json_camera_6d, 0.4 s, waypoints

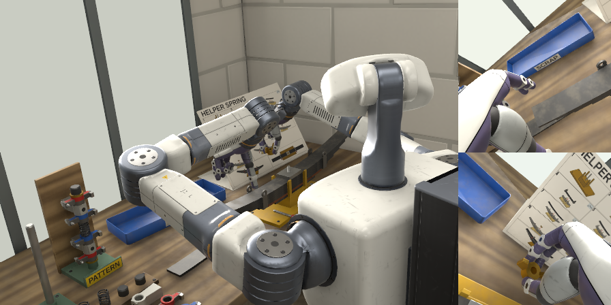R 133 -10 1658, 9 93 37, -74 -19 65, 16, tips 14 30 124, 24 60 125, 6 62 125, -11 43 56, -22 42 51. L 21 71 1341, 9 92 38, 75 19 -63, 96, tips 15 12 123, 24 -106 124, 6 -106 125, -10 -40 66, -21 -39 60. Base. Camera 1598, -9 -92 -38
{"right": {"position": [0.133, -0.010, 1.658], "rotation": [-0.667, 0.331, -0.668, -0.740, -0.186, 0.647], "gripper": 0.016, "thumb": [0.014, 0.030, 0.124], "index": [0.024, 0.060, 0.125], "middle": [0.006, 0.062, 0.125], "ring": [-0.011, 0.043, 0.056], "little": [-0.022, 0.042, 0.051]}, "left": {"position": [0.021, 0.071, 1.341], "rotation": [0.656, -0.338, 0.675, 0.750, 0.189, -0.634], "gripper": 0.096, "thumb": [0.015, 0.012, 0.123], "index": [0.024, -0.106, 0.124], "middle": [0.006, -0.106, 0.125], "ring": [-0.010, -0.040, 0.066], "little": [-0.021, -0.039, 0.060]}, "base": [0.000, 0.000, 0.000]}

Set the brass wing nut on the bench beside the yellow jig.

{"right": {"position": [0.120, 0.046, 1.705], "rotation": [-0.656, 0.341, -0.673, -0.750, -0.191, 0.634], "gripper": 0.001, "thumb": [0.016, 0.050, 0.117], "index": [0.022, 0.050, 0.121], "middle": [0.006, 0.052, 0.121], "ring": [-0.011, 0.043, 0.055], "little": [-0.021, 0.041, 0.052]}, "left": {"position": [0.021, 0.070, 1.340], "rotation": [0.656, -0.339, 0.675, 0.750, 0.189, -0.634], "gripper": 0.096, "thumb": [0.015, 0.012, 0.123], "index": [0.023, -0.106, 0.124], "middle": [0.006, -0.107, 0.125], "ring": [-0.010, -0.040, 0.066], "little": [-0.021, -0.039, 0.059]}, "base": [0.000, 0.000, 0.000]}
